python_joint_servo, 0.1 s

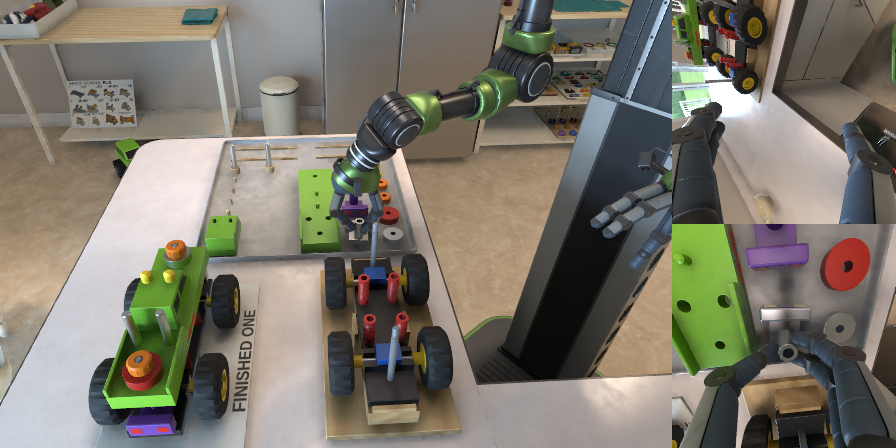R joints 2 -7 103 -22 -65 -143, 464 -267 967, -4 3 -100, -81 58 5, 9, tips 0 -12 144, 12 16 146, -12 12 146. L joints -21 -40 145 0 -100 1, 298 141 1100, 65 -24 -72, -68 25 -69, 126, tips 0 75 145, 12 -74 147, -12 -74 147. Torso joints 831. Base. Camera 965 287 1567, -49 -61 -63, -78 63 0
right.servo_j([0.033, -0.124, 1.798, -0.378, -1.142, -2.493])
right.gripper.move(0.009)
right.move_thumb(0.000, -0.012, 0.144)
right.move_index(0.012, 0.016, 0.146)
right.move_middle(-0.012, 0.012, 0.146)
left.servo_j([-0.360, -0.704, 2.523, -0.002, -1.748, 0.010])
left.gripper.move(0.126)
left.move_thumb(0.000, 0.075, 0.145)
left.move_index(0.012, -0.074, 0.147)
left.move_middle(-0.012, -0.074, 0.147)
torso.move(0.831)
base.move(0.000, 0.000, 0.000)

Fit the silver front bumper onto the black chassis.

right.gripper.move(0.000)
right.move_thumb(0.000, -0.002, 0.140)
right.move_index(0.012, 0.004, 0.143)
right.move_middle(-0.012, 0.004, 0.143)
base.move(0.000, 0.000, -0.001)
